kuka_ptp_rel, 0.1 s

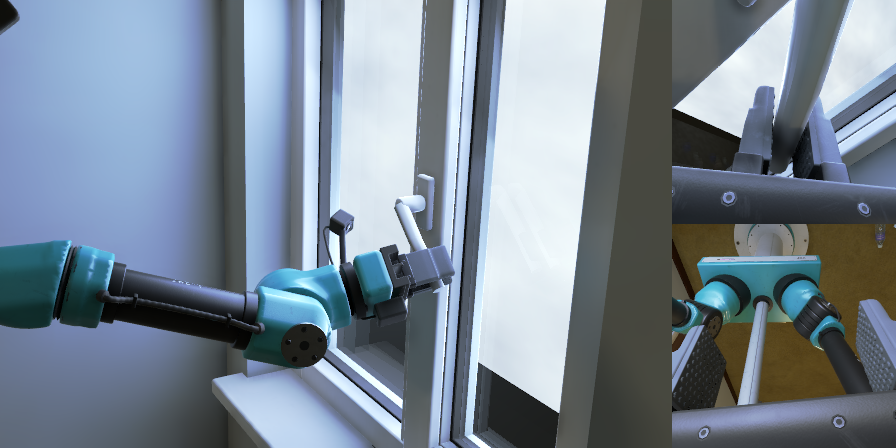R joints -53 8 72 -13 115 39, 352 -102 1474, 0 0 -100, 17 -99 0, 94. L joints -9 50 60 -18 -30 40, 952 176 1258, 94 -25 23, -34 -67 66, 17. Camera 410 -608 1591, 44 85 -29, 89 -45 2

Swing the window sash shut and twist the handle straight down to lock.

L: PTP_REL {A1 1.08, A2 -0.39, A3 0.80, A4 -4.88, A5 1.09, A6 -1.89}
L: GRIP(0.4)
